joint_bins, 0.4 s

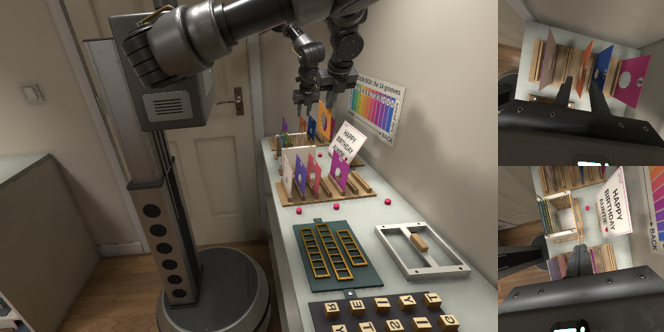R joints 107 16 -106 99 -50 17 -92, 523 1 287, -1 43 -90, 100 2 0, 0. L joints 107 20 -136 101 -70 4 75, 517 326 164, -1 39 -92, 100 0 -1, 32. Torso joints 804. Base. Camera 235 -813 515, 0 88 -47, 100 -5 -8

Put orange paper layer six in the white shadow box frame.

129 94 141 147 121 104 175 0 128 128 128 127 128 128 127 74 128 128 128 128
